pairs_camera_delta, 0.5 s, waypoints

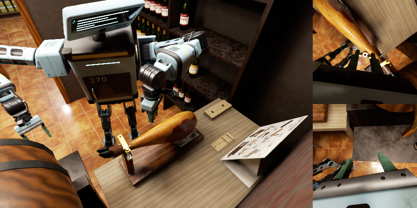R -600 189 894, 39 85 35, -66 52 -54, 75. L -13 53 730, 0 71 71, -38 66 -65, 32. Base. Camera 942, 1 -71 -70

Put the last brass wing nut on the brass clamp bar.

R: position x=-1 y=+0 z=+0 | L: position x=-75 y=-15 z=-39 rotation rx=+0.1 ry=-15.6 rz=-15.2 grip=-32 | base forward=+1 left=+1 turn_left=+0.0
